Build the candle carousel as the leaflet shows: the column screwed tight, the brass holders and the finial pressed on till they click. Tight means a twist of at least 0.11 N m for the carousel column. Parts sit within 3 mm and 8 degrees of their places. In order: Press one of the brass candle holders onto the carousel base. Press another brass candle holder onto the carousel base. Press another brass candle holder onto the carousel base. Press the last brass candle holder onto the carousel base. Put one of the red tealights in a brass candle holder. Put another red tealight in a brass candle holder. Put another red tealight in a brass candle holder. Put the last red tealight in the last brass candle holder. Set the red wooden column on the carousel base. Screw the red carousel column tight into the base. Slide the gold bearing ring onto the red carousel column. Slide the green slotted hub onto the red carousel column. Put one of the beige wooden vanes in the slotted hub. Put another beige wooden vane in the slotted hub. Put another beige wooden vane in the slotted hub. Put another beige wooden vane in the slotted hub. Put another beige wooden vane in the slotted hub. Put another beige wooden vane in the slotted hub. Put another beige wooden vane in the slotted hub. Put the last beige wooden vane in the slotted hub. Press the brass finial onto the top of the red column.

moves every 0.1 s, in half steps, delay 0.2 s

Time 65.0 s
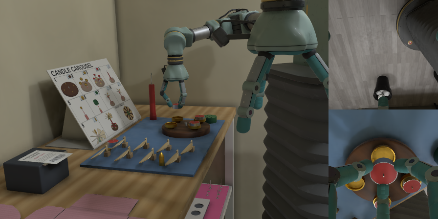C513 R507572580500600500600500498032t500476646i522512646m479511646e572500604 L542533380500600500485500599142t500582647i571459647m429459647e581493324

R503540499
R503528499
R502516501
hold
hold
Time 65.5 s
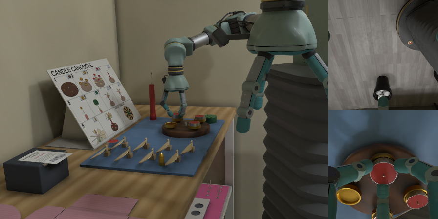C513 R507581580500600500600500498032t500476646i522512646m479511646e571502604 L542533380500600500485500599142t500582647i571459647m429459647e581493324

hold
Rt500506498i492495497m509496497
Rt500502499i497498499m503499499
Rt500499500i501500500m499500500
R503496499t500498500i502501500m498501500
Rt500497500i503502500m497502500
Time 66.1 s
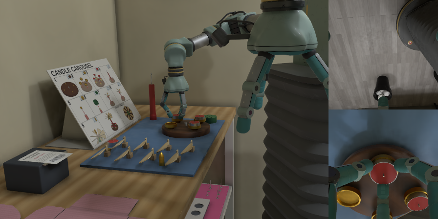C513 R507582580500600500600500498034t500475646i522512646m479512647e570502604 L542533380500600500485500599142t500582647i571459647m429459647e581493324

Rt500496500i503502500m496502500
Rt500494500i504503500m495503500
hold
Rm497502500
hold
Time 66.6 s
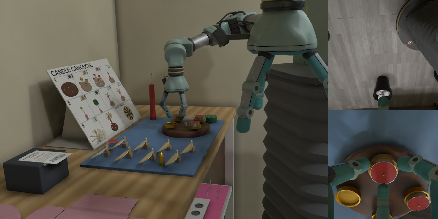C513 R507582580500600500600500498045t500469646i527515647m474515647e571502604 L542533380500600500485500599142t500582647i571459647m429459647e581493324

R503494499
R503480499
R498462495
R478446479500506500500
R450444456500514500500
R421460430500522500500
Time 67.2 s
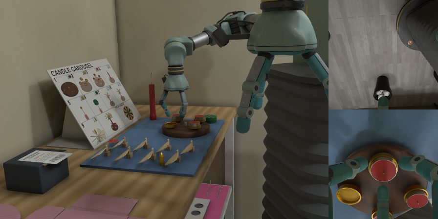C513 R507580580500600500600500498049t500468646i528516647m472516647e571501604 L542533380500600500485500599142t500582647i571459647m429459647e581493324

R400482412500528500500e385516449
R389500402500530500500
R386508398500530500500
R385510400500532500500
R387510401501532503500
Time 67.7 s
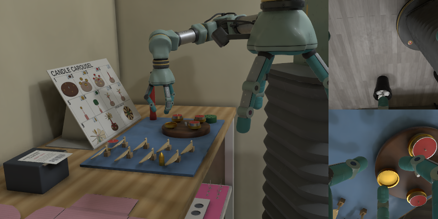C513 R492573566500600500599500483049t500468646i528516647m472516647e555504597 L542533380500600500485500599142t500582647i571459647m429459647e581493324

R387510401501532503500
R390510400501530503500
R394512405499528502500
R403516415499526502500
R424520434499522502500
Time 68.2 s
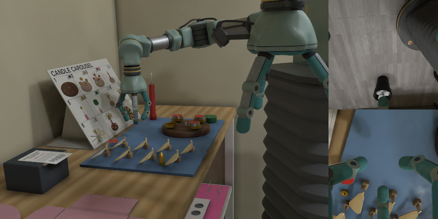C513 R468576546500600500592500462049t500468646i528516647m472516647e531508577 L542533380500600500485500599142t500582647i571459647m429459647e581493324

R449522453502516501500
R475516476
R491508490
R500500500499500502500
hold
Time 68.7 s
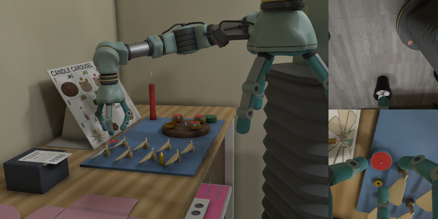C513 R452580532501600500586499448049t500468646i528516647m472516647e518512558 L542533379500600500485500599142t500582647i571459647m429459647e581493324

R504498501
hold
R503504499
R503514499
R502528501
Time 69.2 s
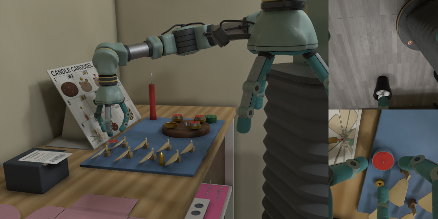C513 R452581532500600500586500448049t500468646i528516647m472516647e518512557 L542533380500600500485500599142t500582647i571459647m429459647e581493324

R504540501
R504542501
R503534499
R502522501
hold
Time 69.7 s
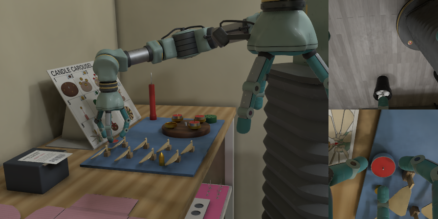C513 R452587532500600500586500449049t500468646i528516647m472516647e518515556 L542533380500600500485500599142t500582647i571459647m429459647e581493324

hold
hold
Rt500504500i496498500m504498500
Rm505498500
Rt500504500i496498500m505498500
Rt500504500i496497500m505497500
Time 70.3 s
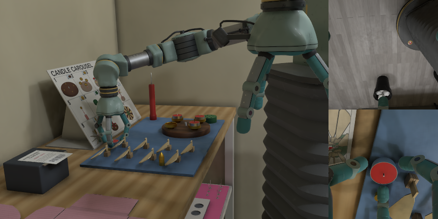C513 R452590532500600500586500449048t500468646i528516647m472516647e518517555 L542533380500600500485500599142t500582647i571459647m429459647e581493324

Rt500504500i496497500m505497500
Rt500504500i496497500m505497500
Rt500504500i499500500m501499500
Rt500502499i496498498m504497498
Rt500505498i491495496m509495496
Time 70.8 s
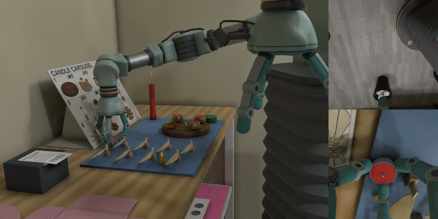C513 R452590532500600500586500448035t500474647i523513647m479512647e518517555 L542533380500600500485500599142t500582647i571459647m429459647e581493324

Rt500508496i488493494m513493494
R504494500m512494495
R506476500i489494496m511494495
R513454505
R541434522
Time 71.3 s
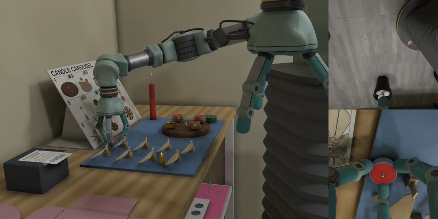C513 R452590532500600500586500449033t500475646i521512646m480512646e518517555 L542533380500600500485500599142t500582647i571459647m429459647e581493324

R577428541
R614436561
R636446571
R648456578
R648460578
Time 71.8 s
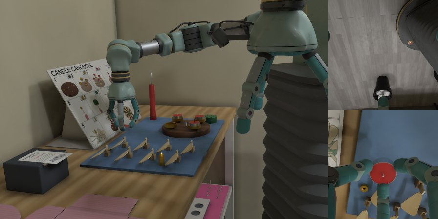C513 R464578538499600500586501448033t500475646i522512646m480512646e525511569 L542533379500600500485500599142t500582647i571459647m429459647e581493324

R645464575
R634470569
R610484555
R581498541
R547504522
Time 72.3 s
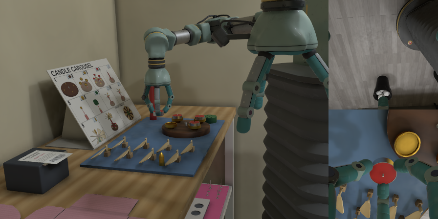C513 R493571554499600500586501449033t500475646i522512646m480512646e549505593 L542533380500600500485500599142t500582647i571459647m429459647e581493324

hold
hold
R503498499
hold
hold
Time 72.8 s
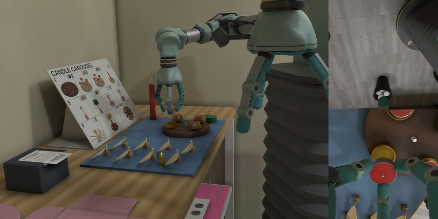C513 R501571558500600500586500448033t500475646i522512646m480512646e558504599 L542533380500600500485500599142t500582647i571459647m429459647e581493324

R504516501
R504534501
R504548501
R502548501
R502540501
R502528501
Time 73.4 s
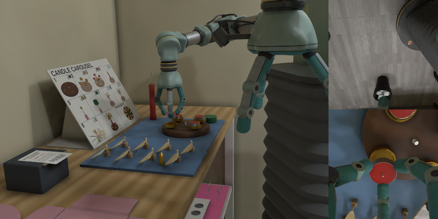C513 R501576558500600500586500449033t500475646i522512646m480512646e558505598 L542533380500600500485500599142t500582647i571459647m429459647e581493324

R503516499
hold
hold
hold
hold
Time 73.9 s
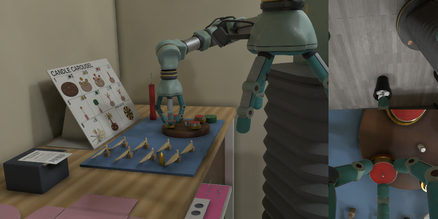C513 R501582558500600500586500449032t500475646i522512646m480512646e558507598 L542533380500600500485500599142t500582647i571459647m429459647e581493324

Rt500504499i494497498m505497498
Rt500501500i499500500m500500501
Rt500498500i501501500m499501500
Rt500497500i502502500m498501500
Rt500496499i503502499m497502499
Rt500495500i505503500m494503500
